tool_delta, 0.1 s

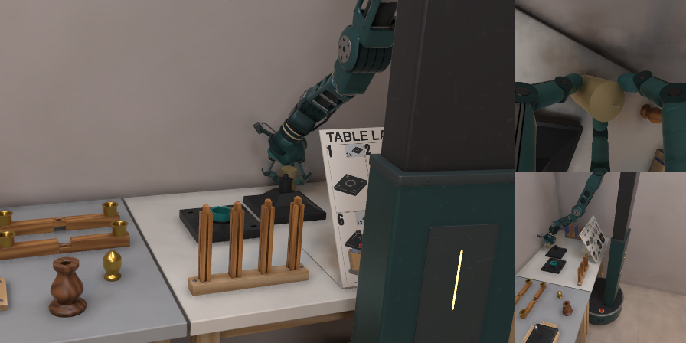R 107 544 1647, 10 82 57, 92 -29 26, 42, tips 0 -29 152, 26 15 152, -25 15 153. Base. Camera 1350, 2 31 95, 100 -5 0

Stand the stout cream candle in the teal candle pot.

R500500500500500500484t500504498i495497498m507496497 B500500500
